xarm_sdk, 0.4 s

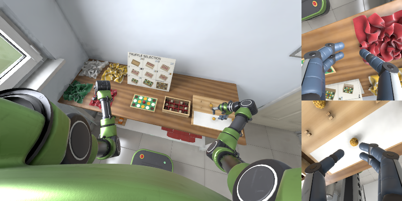R 543 -411 889, 0 0 -100, -44 -90 0, 31, tips 0 -25 145, 12 24 147, -12 24 147. L 452 450 942, 0 0 -100, 39 92 0, 32, tips 0 25 145, 12 -24 146, -12 -24 147. Base. Camera 98 15 1709, 48 12 -87, 23 -97 0
right.set_servo_cartesian([543.4, -410.7, 888.8, 179.8, 0.1, -25.8])
right.set_gripper_position(209)
right.move_thumb(0.0, -24.5, 145.2)
right.move_index(11.5, 23.6, 146.7)
right.move_middle(-11.5, 23.6, 146.7)
left.set_servo_cartesian([452.5, 450.3, 942.4, -180.0, 0.1, 157.2])
left.set_gripper_position(212)
left.move_thumb(0.0, 25.0, 145.3)
left.move_index(11.5, -23.6, 146.2)
left.move_middle(-11.5, -23.7, 146.6)
base.move(0.0, 0.0, 0.0)

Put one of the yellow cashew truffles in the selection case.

right.set_servo_cartesian([519.0, -524.9, 888.6, 179.7, -0.1, -29.2])
right.set_gripper_position(211)
right.move_thumb(0.0, -25.1, 145.2)
right.move_index(11.5, 23.7, 146.7)
right.move_middle(-11.5, 23.2, 146.6)
left.set_servo_cartesian([452.4, 450.1, 942.5, -180.0, 0.1, 157.2])
left.set_gripper_position(215)
left.move_thumb(0.0, 25.2, 145.3)
left.move_index(11.5, -23.0, 146.2)
left.move_middle(-11.5, -24.1, 146.7)
base.move(-0.1, 0.1, 0.0)
